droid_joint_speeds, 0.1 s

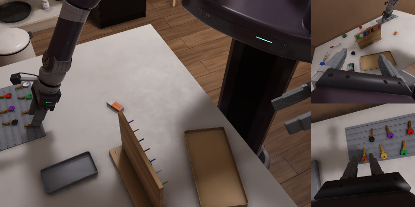R joints 24 66 42 42 81 -2 101, 569 -426 43, 44 -23 -87, -46 -89 1, 36. L joints 56 20 41 131 -90 -61 139, 312 209 291, 65 -59 -47, -76 -53 -39, 94. Torso joints 832. Base. Camera 845 267 852, -52 -40 -76, -62 79 0

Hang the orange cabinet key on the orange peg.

[0.01, 0.34, -0.34, 0.00, 0.02, 0.00, -0.03, 0.62, 0.01, 0.00, 0.00, 0.01, -0.01, 0.00, 0.00, 0.00, 0.000, 0.000, 0.000, 0.00]
